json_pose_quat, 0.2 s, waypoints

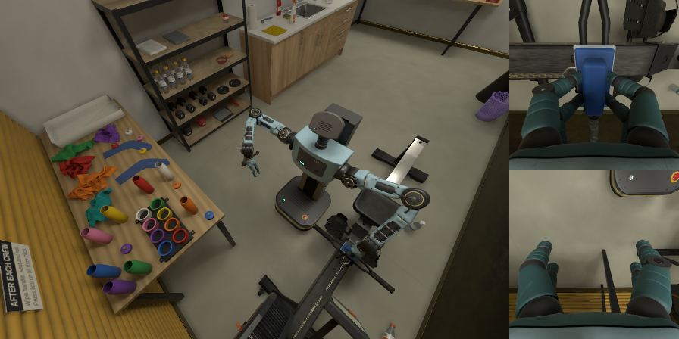R 328 -329 770, 0 0 -100, 0 100 0, 112, tips 19 -66 131, 19 66 131, -19 66 131, -19 -66 131. L 268 490 638, -1 -1 -100, -100 0 1, 23, tips 19 20 130, 19 -19 131, -19 -19 131, -19 20 131. Base. Camera 789 264 1869, -36 -43 -83, -71 70 -5
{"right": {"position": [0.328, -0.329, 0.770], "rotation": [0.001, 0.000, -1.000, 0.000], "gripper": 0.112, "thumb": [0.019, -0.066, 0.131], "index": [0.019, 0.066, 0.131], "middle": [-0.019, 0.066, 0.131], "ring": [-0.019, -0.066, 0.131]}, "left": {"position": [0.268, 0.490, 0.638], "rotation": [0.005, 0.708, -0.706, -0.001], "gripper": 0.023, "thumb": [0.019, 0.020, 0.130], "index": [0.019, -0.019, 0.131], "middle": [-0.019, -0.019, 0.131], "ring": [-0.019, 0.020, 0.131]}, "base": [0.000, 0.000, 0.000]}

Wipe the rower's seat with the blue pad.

{"right": {"rotation": [0.000, 0.000, -1.000, 0.001]}, "left": {"position": [0.267, 0.564, 0.638], "rotation": [0.003, 0.707, -0.707, -0.004], "gripper": 0.008, "thumb": [0.019, -0.007, 0.118], "index": [0.019, 0.022, 0.102], "middle": [-0.019, 0.022, 0.102], "ring": [-0.019, -0.023, 0.103]}}
